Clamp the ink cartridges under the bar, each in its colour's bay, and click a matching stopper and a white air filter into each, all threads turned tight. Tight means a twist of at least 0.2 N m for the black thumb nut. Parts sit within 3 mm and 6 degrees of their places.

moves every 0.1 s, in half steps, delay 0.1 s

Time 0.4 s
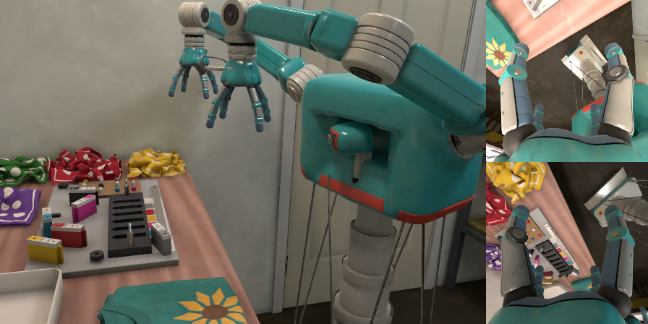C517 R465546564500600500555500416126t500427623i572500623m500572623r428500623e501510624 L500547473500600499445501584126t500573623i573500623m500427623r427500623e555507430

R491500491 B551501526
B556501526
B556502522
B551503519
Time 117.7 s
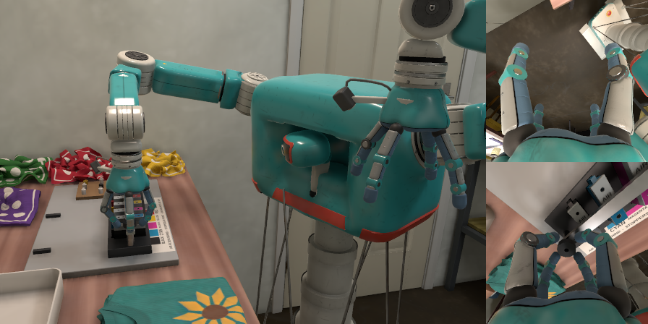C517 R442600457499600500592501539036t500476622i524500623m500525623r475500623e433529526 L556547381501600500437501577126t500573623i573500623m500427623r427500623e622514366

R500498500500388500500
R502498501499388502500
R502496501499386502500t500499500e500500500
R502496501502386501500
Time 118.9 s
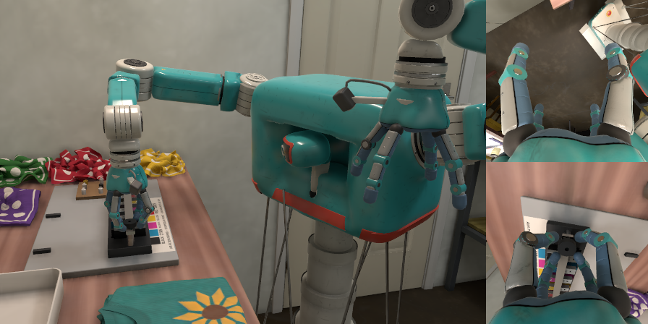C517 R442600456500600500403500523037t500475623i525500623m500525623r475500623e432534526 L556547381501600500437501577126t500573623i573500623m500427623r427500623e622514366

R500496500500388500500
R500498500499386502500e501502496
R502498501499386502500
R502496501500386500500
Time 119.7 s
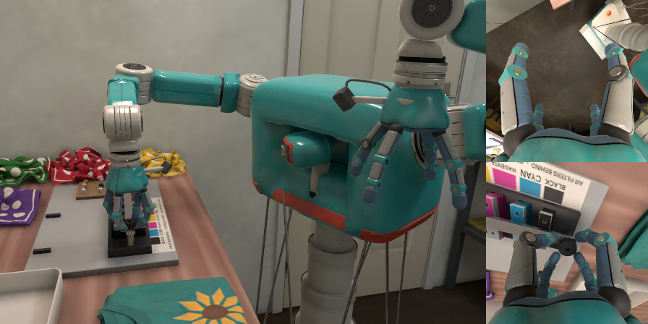C517 R442600457500600502487502401037t500475623i525500623m500525623r475500623e432536526 L556547381501600500437501577126t500573623i573500623m500427623r427500623e622514366

R502498501500476500500
Re500492500
hold
hold
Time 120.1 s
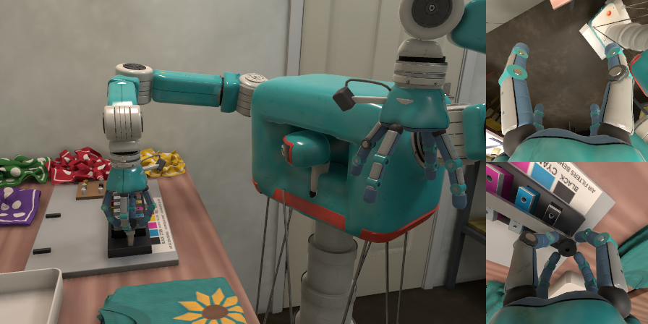C517 R442600457500600502507502400037t500475623i525500623m500525623r475500623e432536526 L556547381501600500437501577126t500573623i573500623m500427623r427500623e622514366

R500496500500504500500t500503500i497500500m500497500r504500500
R500496500500506500500i496500500m500496500r505500500
Rt500503500i496500500m500496500r505500500
R502496501500502500500t500503501i496500500m500496500r505500500
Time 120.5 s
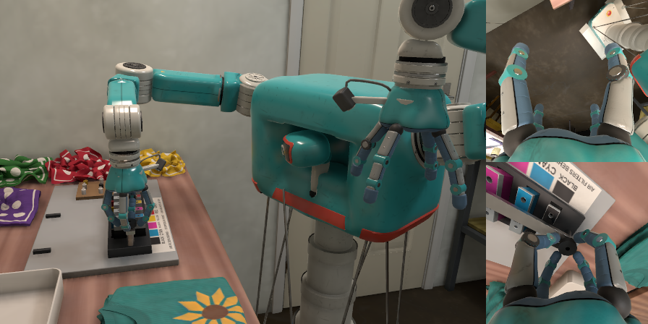C517 R442599457500600502504502400032t500477622i522500623m500522623r479500623e432536526 L556547381501600500437501577126t500573623i573500623m500427623r427500623e622514366

Rt500503501i496500500m500496500r505500500
Rt500504500i495500500m500495500r505500500
Rt500505500i501500500m500501500r500500499
Rt500501499i498500499m500498499r503500498
R502498501499508502500t500507497i488500495m500489495r512500495
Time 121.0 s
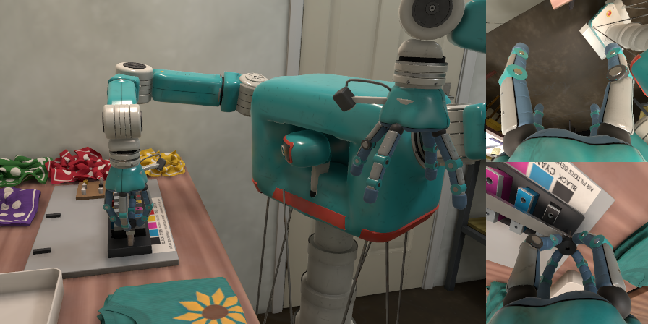C517 R442599457500600502504502400026t500481624i520500624m500520624r481500624e432536526 L556547381501600500437501577126t500573623i573500623m500427623r427500623e622514366

R502498501499546502500t500513493i479500489m500479489r521500489
R502498501500588500500t500517491i475500486m500475486r526500486
R502496501500610500500
R502496501500614500500t500515492r524500486
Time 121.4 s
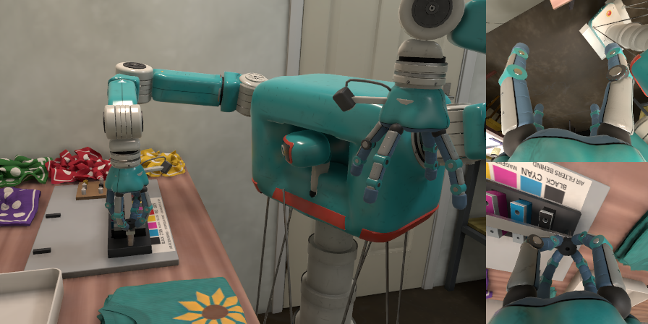C517 R442600457500600502470501404022t500483622i518500623m500518622r483500623e432535526 L556547381501600500437501577126t500573623i573500623m500427623r427500623e622514366

R502496501500614500500
R500496500500614500500e502488501
R500496500500614500500
R500496500500616500500
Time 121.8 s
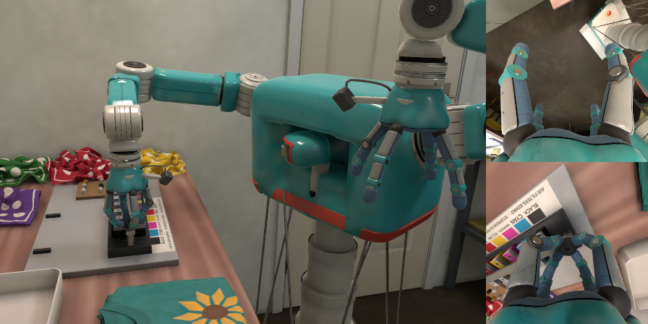C517 R442600457500600502409501458021t500483622i518500623m500518622r484500623e432534526 L556547381501600500437501577126t500573623i573500623m500427623r427500623e622514366

R500496500497612500500
R500496500497614500500
R500496500500614500500
R500496500500614500500
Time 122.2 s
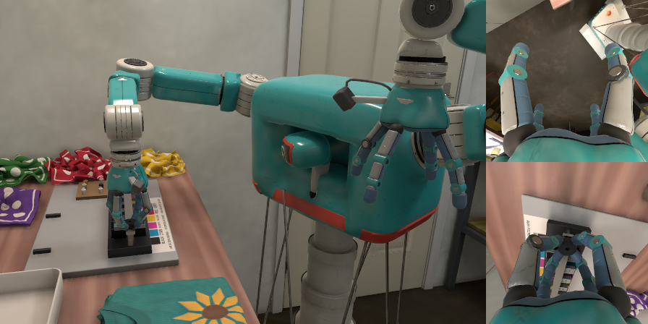C517 R442600457500600500408500540021t500483622i518500623m500517622r483500623e432533527 L556547381501600500437501577126t500573623i573500623m500427623r427500623e622515366

R500496500500614500500
R500496500500616500500e502488497
R500496500500612500500
R499496502499612502500
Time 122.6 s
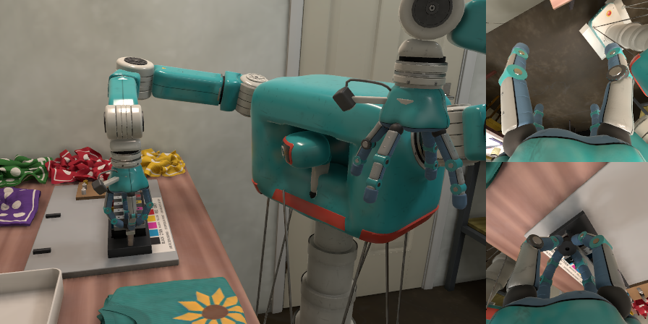C517 R443600456500600500469500595021t500483622i518500623m500518622r483500623e433532526 L556547381501600500437501577126t500573623i573500623m500427623r427500623e622514366

R499496502499614502500
R499496502500614500500
R499496502500614500500
R500496503500616500500e502490497
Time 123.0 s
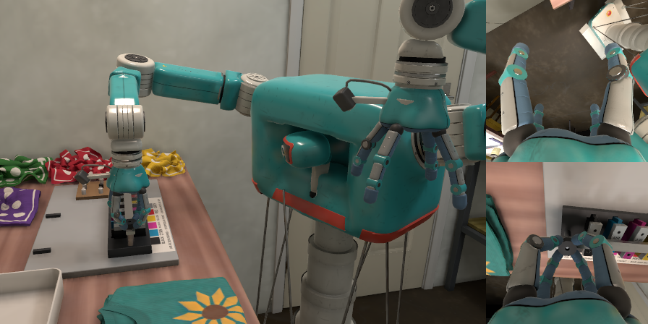C517 R442600456498600500550501587021t500483622i518500622m500518622r483500623e433531526 L556547381501600500437501577126t500573623i573500623m500427623r427500623e622514366

R500498503500614500500
R500498503500612500500
R500496503500614500500
R500496503500614500500e502490497
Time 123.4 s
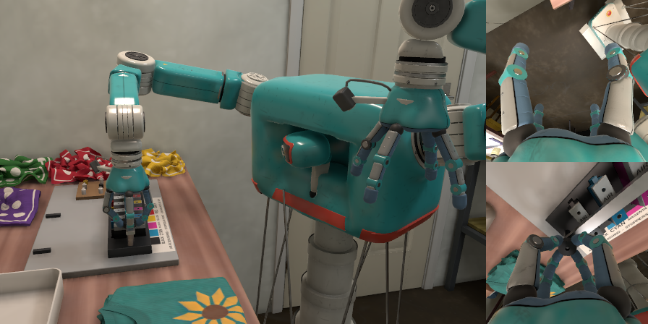C517 R442600456498600501598502520021t500483622i518500622m500518622r483500623e433529525 L556547381501600500437501577126t500573623i573500623m500427623r427500623e622514366

R500498503500616500500
R500498503501616498500
R500498503500614497500e503488500
R500498503500604500500
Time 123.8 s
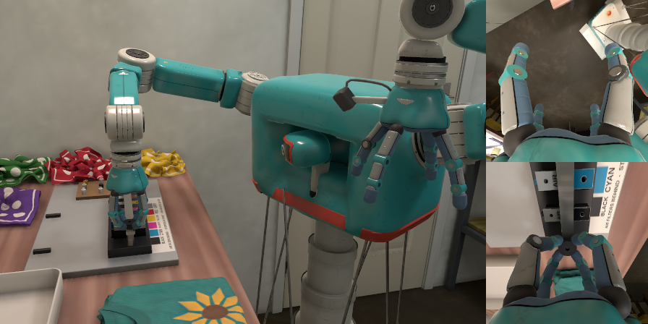C517 R442600456498600502580502439021t500483622i518500622m500518622r483500623e434528525 L556547381501600500437501577126t500573623i573500623m500427623r427500623e622514366

R500496503500566500500
R500496503500524500500
hold
hold
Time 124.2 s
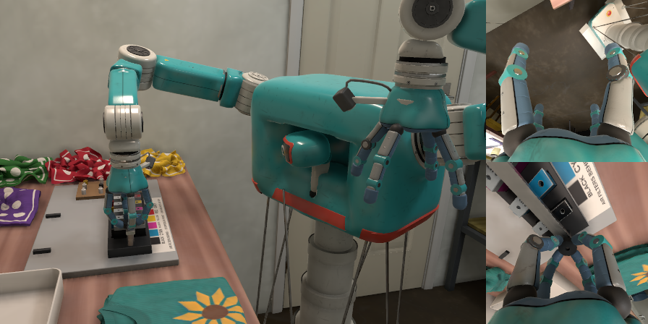C517 R442600456499600501541502409021t500483622i518500623m500518622r484500623e434526524 L556547381501600500436501577126t500573623i573500623m500427623r427500623e622514366

R502498501500496500500t500511494i482501491m500482491r519501490
R502498501500494500500t500504498i493500497m500494497r507500497
R500496503500492500500t500499500i501500500m500501500r499500500
R500498503500484500500t500498500i502500500m500502500r498500500
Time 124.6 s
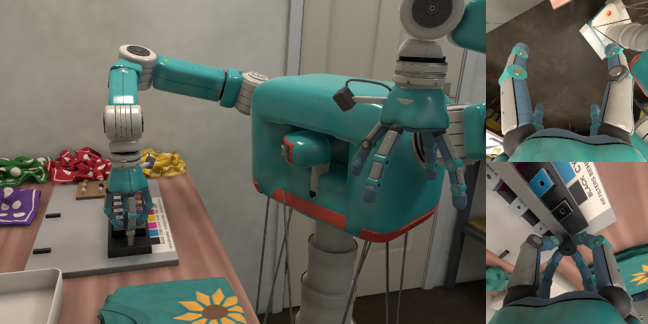C517 R442600456499600501542502409022t500482623i519500623m500518623r483500623e434526524 L556547381501600500437501577126t500573623i573500623m500427623r427500623e622514366

R502498501500448500500t500497500i503500500m500502500r497500500
R502498501500410500500t500496500i503500500m500503500r497500500
R502498501500390500500t500496500i504500500m500504500r494500500
R502496501499388502500i503500500m500503500
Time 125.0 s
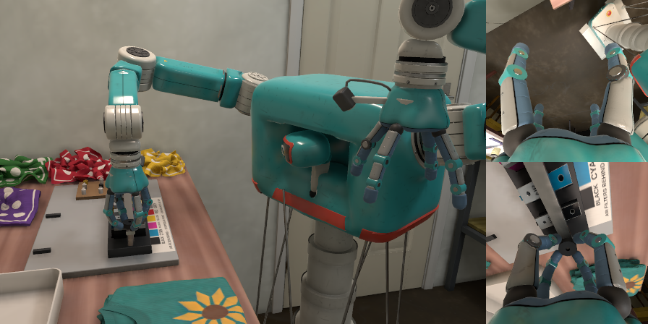C517 R442600457499600501572502431029t500479623i522500623m500522623r480500623e434527525 L556547381501600500437501577126t500573623i573500623m500427623r427500623e622514366

R502496501499388502500t500498500r497500500
R502496501500388500500e499504502
R502498501500386500500
R501496498499386502500
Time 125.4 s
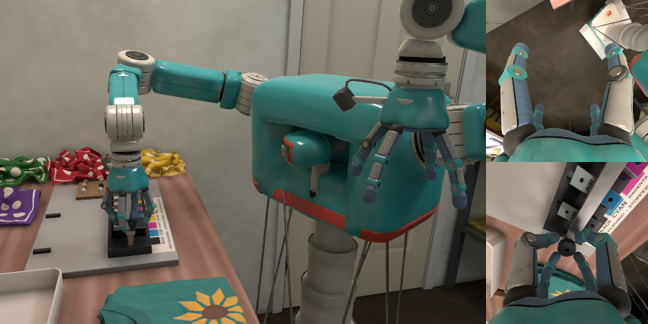C517 R442600457499600501600501507035t500476623i525500623m500524623r475500623e433529526 L556547381501600500437501577126t500573623i573500623m500427623r427500623e622514366

R502498501499386502500
R502498501499386502500
R502496501502388501500e500500500
R500496500502388501500
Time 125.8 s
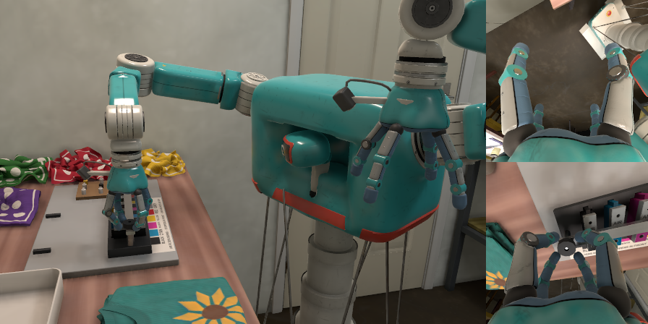C517 R442600457499600500561501579036t500476623i525500623m500525623r475500623e433531526 L556547381501600500437501577126t500573623i573500623m500427623r427500623e622514366

R501496498500386500500
R502498501500386500500
R500498503499386502500
R502498501500388500500
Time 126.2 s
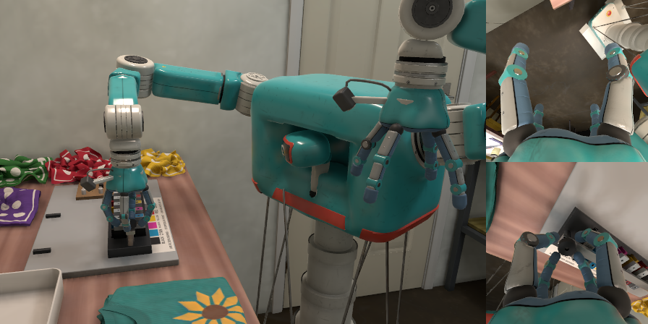C517 R442600456499600500482500598036t500476623i525500623m500525623r475500623e433532526 L556547381501600500437501577126t500573623i573500623m500427623r427500623e622514366

R500496500500388500500e500500500
R500496500500386500500
R502496501500386500500
R502498501500388500500
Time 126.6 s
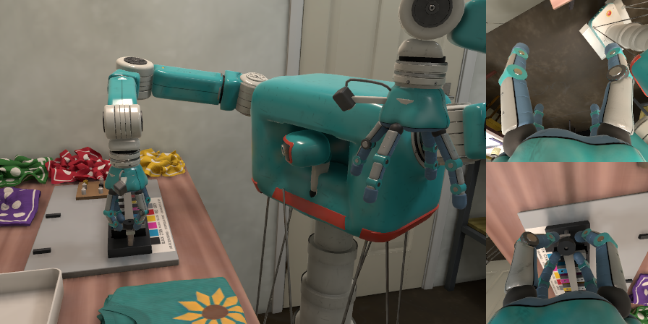C517 R442599456500600500415500552036t500476623i525500623m500525623r475500623e432533526 L556547381501600500437501577126t500573623i573500623m500427623r427500623e622514366

R502498501499386502500
R500498503499386502500
R500498503500386500500
R502498501502386501500e502498494
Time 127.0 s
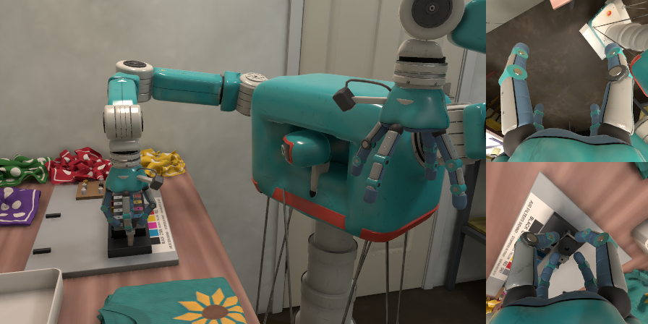C517 R442600457500600501404500472036t500476623i525500623m500525623r475500623e432535527 L556547381501600500437501577126t500573623i573500623m500427623r427500623e622514366

R502498501502388501500
R502496501500388500500
R500496500500388500500
R500498500500396500500
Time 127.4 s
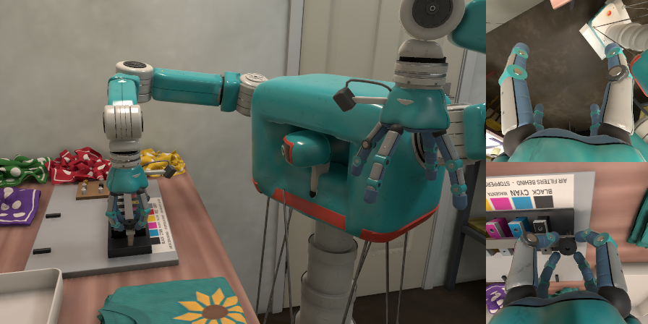C517 R442600457500600502457501410036t500476623i525500623m500525623r475500623e432535526 L556547381501600500436501577126t500573623i573500623m500427623r427500623e622514366

R502498501500432500500
R502498501
hold
hold
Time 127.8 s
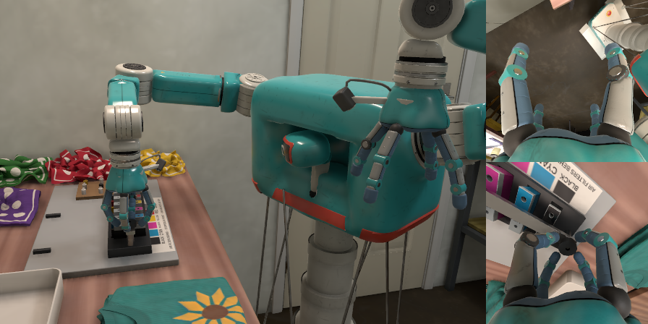C517 R442600457499600502506502400036t500476623i525500623m500525623r475500623e432536526 L556547381501600500437501577126t500573623i573500623m500427623r427500623e622514366

R502498501500504500500t500503500i496500500m500496500r505500500
R502498501500506500500t500504500i495500500m500495500
Rt500504500i495500500m500495500r506500500
R502496501500502500500t500504501i495500500m500495500r506500500
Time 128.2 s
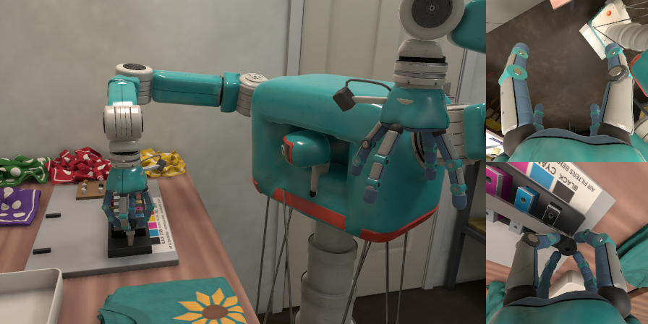C517 R442600457499600502504502400031t500478623i522500623m500522623r478500624e432536526 L556547381501600500437501577126t500573623i573500623m500427623r427500623e622514366

Rt500504501i495500500m500495500r506500500
Rt500505500i497500500m500500499r501500499
Rt500502499i498500499m500497499r504500498
Rt500507496i488500495m500488495r513500494
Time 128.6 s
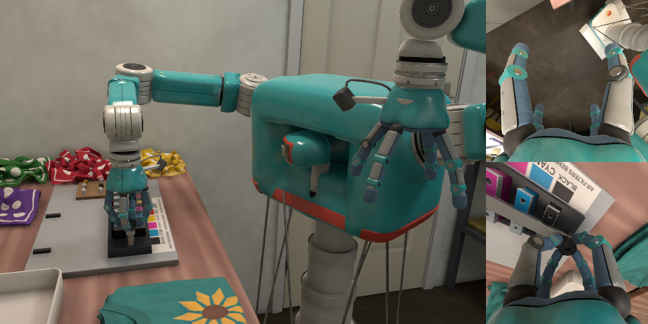C517 R442600457499600502503502400025t500482624i519500624m500520624r481500624e432536526 L556547381501600500437501577126t500573623i573500623m500427623r427500623e622514366

R500498500500508500500t500513493i480500489m500478489r522500489
R502498501500546500500t500517491i475500485m500474485r527500485
R502496501500588500500r525500485
R502496501500610500500e503490500
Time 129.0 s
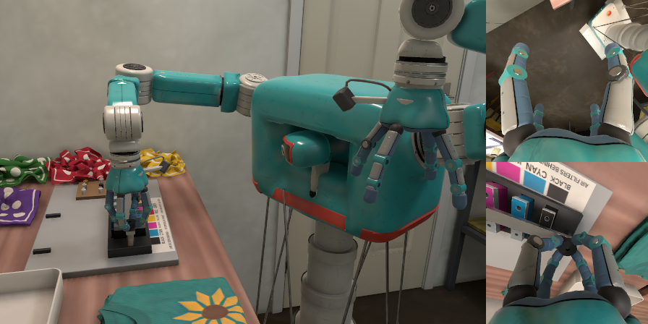C517 R442600457500600502480502402021t500484623i518500623m500518623r483500623e432536526 L556547381501600500437501577126t500573623i573500623m500427623r427500623e622514366

R500496500500614500500
R500496500500614500500
R500496500499612502500
R500496500499614502500
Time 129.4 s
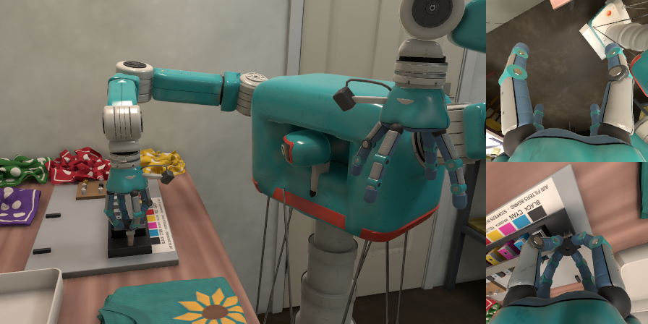C517 R442600457500600502414501449021t500483623i518500623m500518623r483500623e432535526 L556547381501600500437501577126t500573623i573500623m500427623r427500623e622514366

R500496500500614500500
R500496500500614500500e502488497
R498496499499612502500
R500496500499614502500
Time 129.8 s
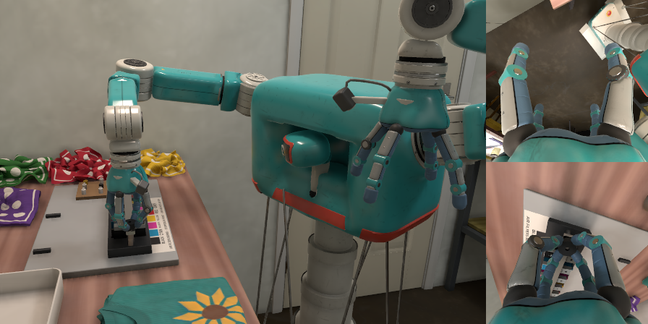C517 R442600457500600501405499530021t500483623i518500623m500518623r483500623e432534526 L556547381501600500437501577126t500573623i573500623m500427623r427500623e622514366

R500496500498614499500
R500496500498614499500
R500496500499614502500
R500496500499614502500
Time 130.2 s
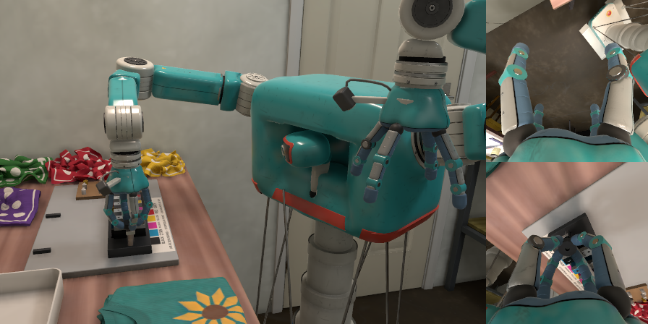C517 R442600456500600500459500591021t500483623i518500623m500518623r483500623e433533526 L556547381501600500437501577126t500573623i573500623m500427623r427500623e622514366

R499496502500614500500e502488497
R499496502500612500500
R499496502500612500500
R500496503500614500500
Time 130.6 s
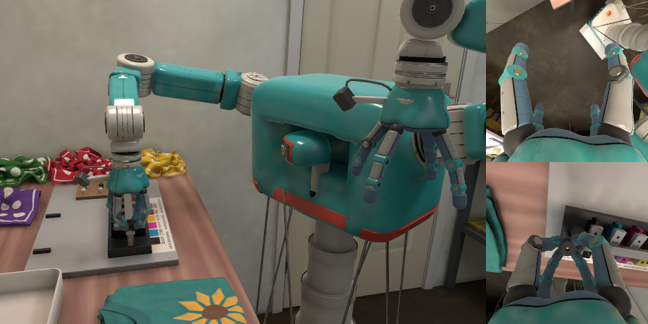C517 R442600456498600500541500591021t500484623i518500623m500518623r483500623e433531526 L556547381501600500437501577126t500573623i573500623m500427623r427500623e622514366

R500496503500614500500
R500496503500614500500
R500496503500614500500e503486495
R500496503500614500500
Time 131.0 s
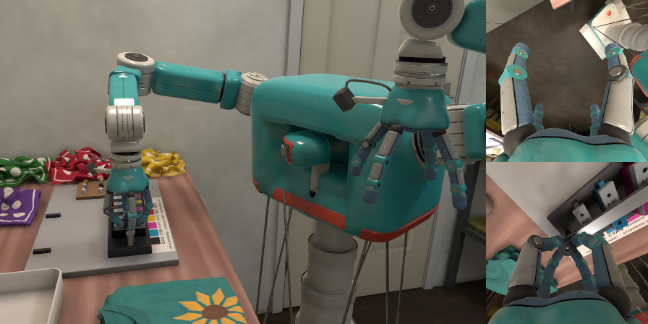C517 R442600456498600501595501531021t500484623i518500623m500518623r483500623e433530525 L556547381501600500437501577126t500573623i573500623m500427623r427500623e622514366

R500496503500614500500
R500496503500614500500
R500496503500614500500
R502496501500612500500
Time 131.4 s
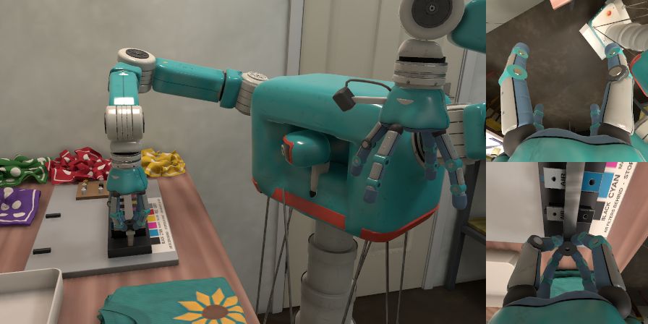C517 R442600456498600501586502449021t500484623i518500623m500518623r483500623e434528525 L556547381501600500437501577126t500573623i573500623m500427623r427500623e622514366

R502496501500606500500
R502496501500568500500
hold
R502496501500504500500
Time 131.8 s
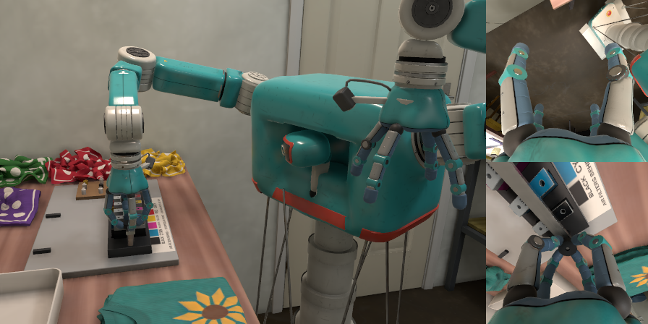C517 R442600456499600502541502409021t500484623i518500623m500518623r483500623e434527524 L556547381501600500437501577126t500573623i573500623m500427623r427500623e622514366

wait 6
R503494502
hold
hold
hold
R502494501500496500500t500508496i487501494m500487494r513501494
R502494501500494500500t500499500i499500500m500499500r501500500
R502496501500492500500t500498500i501500500m500501500r499500500
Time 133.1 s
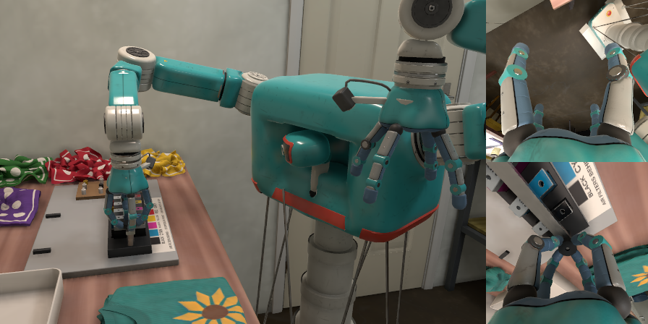C517 R442600457499600502542502409021t500483623i518500623m500518623r483500623e434527524 L556547381501600500437501577126t500573623i573500623m500427623r427500623e622514366

R502496501500484500500t500498500i502500500m500502500r498500500
R502496501500448500500t500497499i503500499m500503499r497500499
R502496501500410500500t500495499i505500499m500505499r494500499e499504502
R502498501500390500500t500495500i504500500m500504500
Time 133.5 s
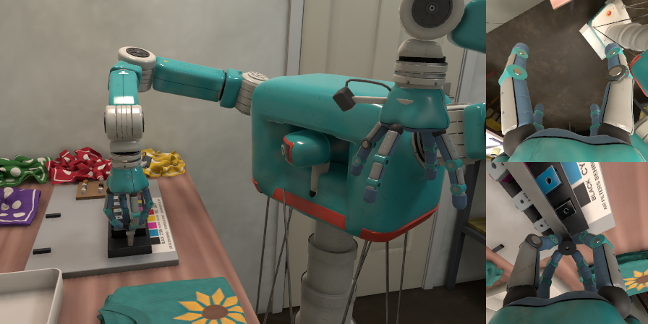C517 R442600456499600502558502419027t500480623i520500623m500520623r480500624e434527524 L556547381501600500437501577126t500573623i573500623m500427623r427500623e622514366

R502498501500388500500
R502498501500386500500
R500498503500386500500i501500500e498504506
R502496501500388500500
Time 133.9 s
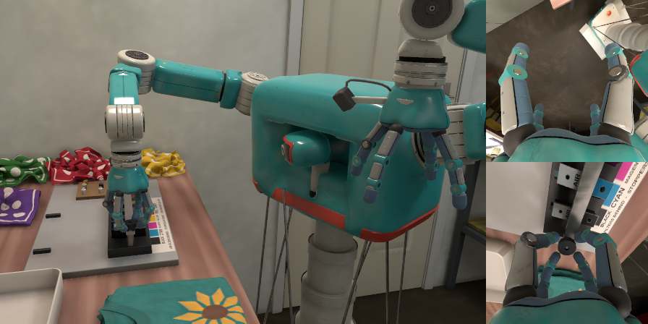C517 R442600456498600501599502488035t500476623i524500623m500524623r475500623e433529525 L556547381501600500437501577126t500573623i573500623m500427623r427500623e622514366

R502496501499386502500
R502496501499386502500
R500498500500386500500
R500498500500386500500
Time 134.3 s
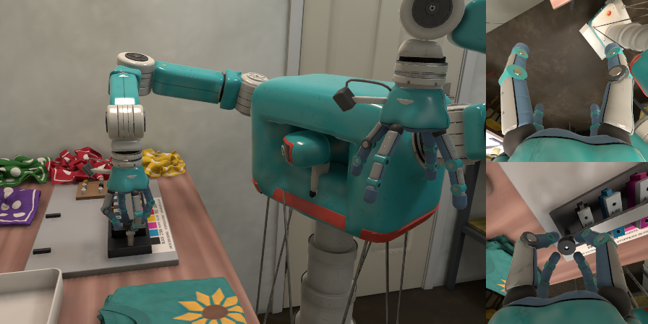C517 R442600457498600500576501565035t500475623i525500623m500524623r475500623e433530526 L556547381501600500437501577126t500573623i573500623m500427623r427500623e622514366

R502496501500388500500e500500500
R502496501500388500500
R502496501499388502500
R500498500499386502500
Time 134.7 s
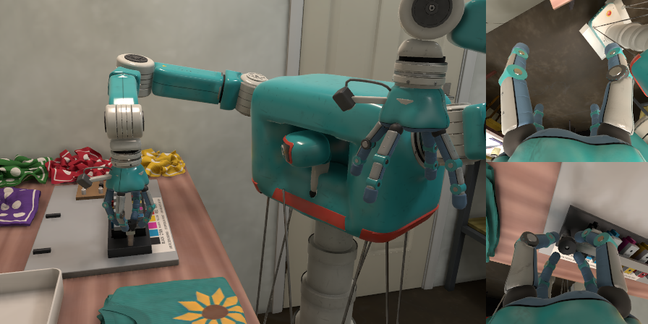C517 R442599456499600500502500600035t500475623i525500623m500524623r475500623e433531526 L556547381501600500437501577126t500573623i573500623m500427623r427500623e622514366

R500498500502386501500
R502498501502386501500
R502496501500386500500
R500496503500386500500e500500500
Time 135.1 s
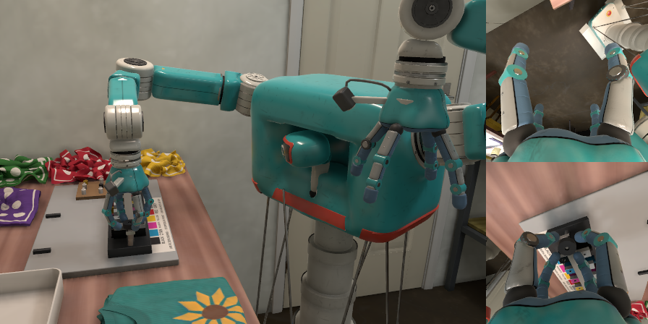C517 R442600456499600501427499568035t500475623i525500623m500524623r475500623e432533526 L556547381501600500437501577126t500573623i573500623m500427623r427500623e622514366

R500498503500386500500
R502498501500386500500
R502498501500388500500
R500498500500388500500
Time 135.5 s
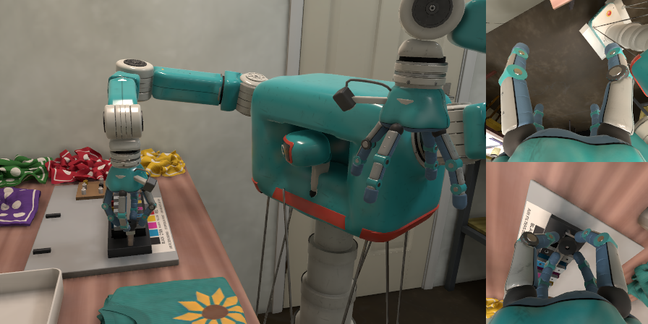C517 R442600457500600501400500491035t500475623i525500623m500524623r475500623e432534526 L556547381501600500437501577126t500573623i573500623m500427623r427500623e622514366

R500498500500388500500
R502498501500388500500e503502500
R502498501500388500500
R502496501500386500500
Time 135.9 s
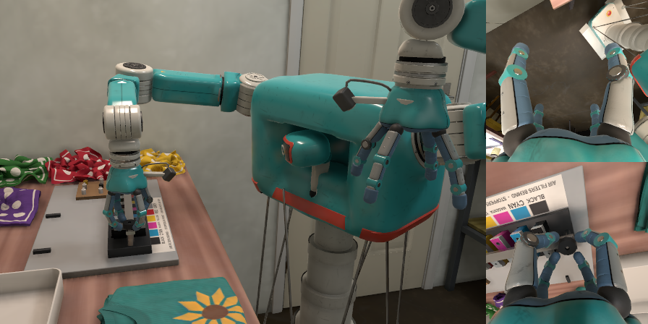C517 R442600457500600502439501420035t500475623i525500623m500524623r475500623e432536526 L556547381501600500437501577126t500573623i573500623m500427623r427500623e622514366

R502498501500394500500
R502498501500432500500
hold
hold
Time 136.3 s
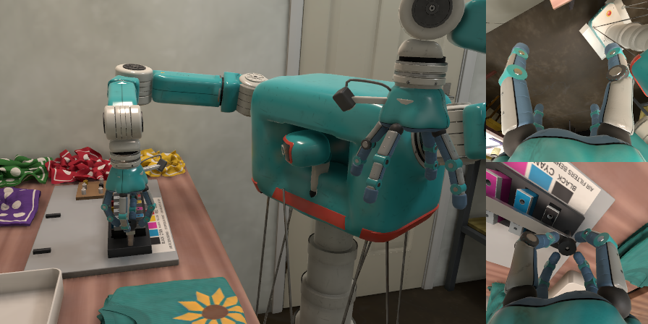C517 R442600457500600502505502400035t500475623i525500623m500524623r475500623e432537526 L556547381501600500437501577126t500573623i573500623m500427623r427500623e622514366

hold
R500498500499504502500t500504500i496500500m500495500r505500500
R500498500499506502500
R502496501500504500500t500504500i496500500m500495500r505500500
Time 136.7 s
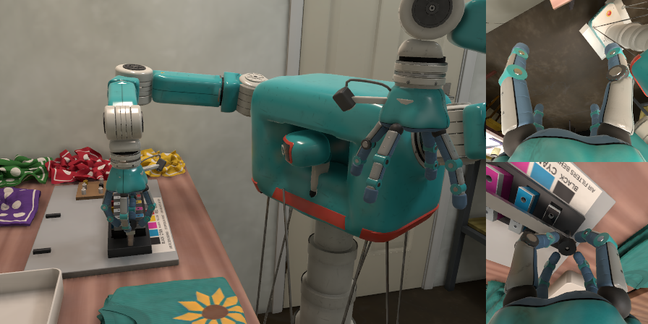C517 R442600457499600502506502400034t500476623i524500623m500523623r476500623e432537526 L556547381501600500437501577126t500573623i573500623m500427623r427500623e622514366

Rt500504500i495500500m500495500r505500500
Rt500504500m500497500r505500500
Rt500504500i495500500m500500499r505500500
Rt500503499i495500498m500493497r506500498
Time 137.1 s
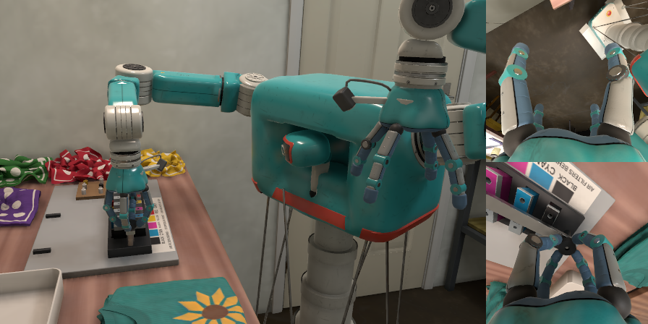C517 R442600457499600502504502400025t500481623i519500623m500520624r481500624e432536526 L556547381501600500437501577126t500573623i573500623m500427623r427500623e622514366

Rt500509495i486500493m500483492r515500492
Rt500515492i478500487m500475487r523500486
Rt500516491i477500486m500475486r524500485
R502496501500526500500r523500486
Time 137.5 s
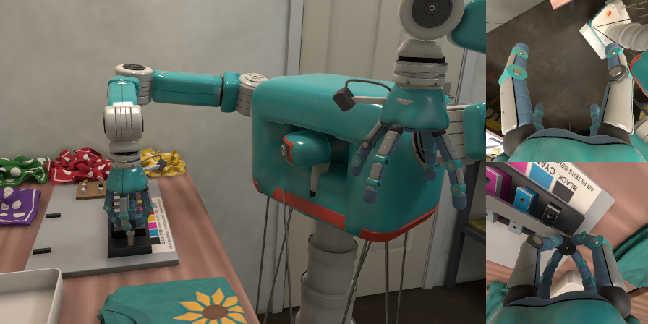C517 R442600457499600502504502400021t500483623i518500623m500518623r483500623e432537526 L556547381501600500437501577126t500573623i573500623m500427623r427500623e622514366

R502496501500570500500
R502496501500602500500i478500487e500490500
R502496501500612500500
R500496500500612500500
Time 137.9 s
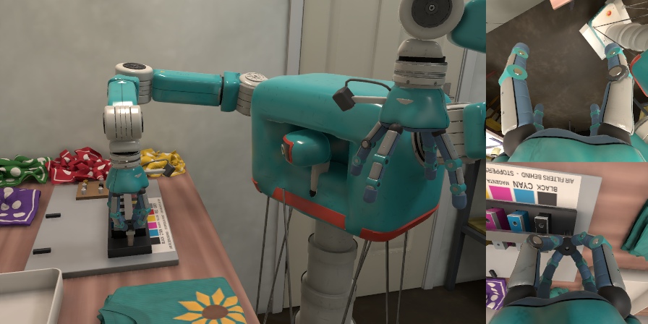C517 R442600457500600502452501412021t500483622i517500622m500517623r483500623e432536526 L556547381501600500437501577126t500573623i573500623m500427623r427500623e622514366

R500496500500614500500
R502496501500614500500
R502496501500614500500
R500496500500614500500e502488501
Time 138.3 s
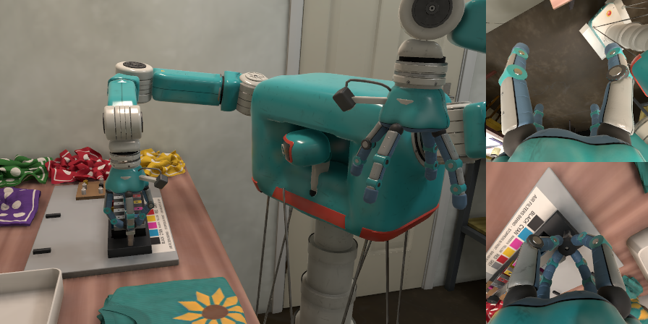C517 R442600457500600501403500477021t500483622i517500622m500517623r483500623e432535526 L556547381501600500437501577126t500573623i573500623m500427623r427500623e622514366

R500496500499614502500
R500496500499614502500
R500496500498614499500
R500496500498614499500
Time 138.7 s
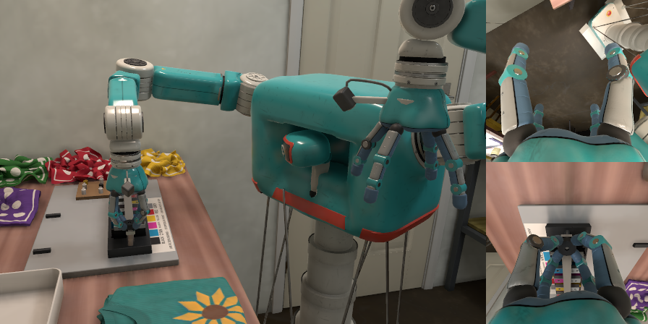C517 R442600456500600501418499558021t500483622i517500622m500517623r483500623e432533526 L556547381501600500436501577126t500573623i573500623m500427623r427500623e622514366

R500496500500614500500
R502496501500612500500
R502496501499614502500e502488497
R502496501500614500500
